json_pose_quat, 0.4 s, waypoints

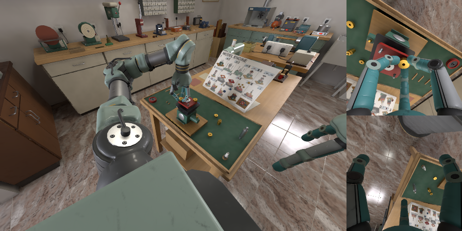R 383 -3 292, 0 0 -100, 0 100 0, 142, tips 0 -82 147, 71 41 147, -71 41 147. L 363 481 174, 0 0 -100, -93 37 0, 18, tips 0 15 146, 13 -11 146, -17 -9 146. Base. Head 59 45. Camera 67 72 543, 37 61 -70, 85 -52 0
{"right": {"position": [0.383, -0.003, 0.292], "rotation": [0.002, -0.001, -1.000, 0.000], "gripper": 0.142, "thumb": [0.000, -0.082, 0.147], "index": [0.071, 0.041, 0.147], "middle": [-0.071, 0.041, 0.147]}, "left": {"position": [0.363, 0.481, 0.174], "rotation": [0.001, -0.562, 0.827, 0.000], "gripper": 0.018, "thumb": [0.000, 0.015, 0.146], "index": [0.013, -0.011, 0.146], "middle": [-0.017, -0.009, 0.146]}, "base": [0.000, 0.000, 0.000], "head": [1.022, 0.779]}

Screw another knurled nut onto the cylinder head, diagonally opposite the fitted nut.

{"left": {"position": [0.364, 0.482, 0.173], "rotation": [0.000, -0.101, 0.995, -0.002], "gripper": 0.003, "thumb": [0.000, 0.006, 0.142], "index": [0.002, -0.003, 0.140], "middle": [-0.002, -0.004, 0.139]}}
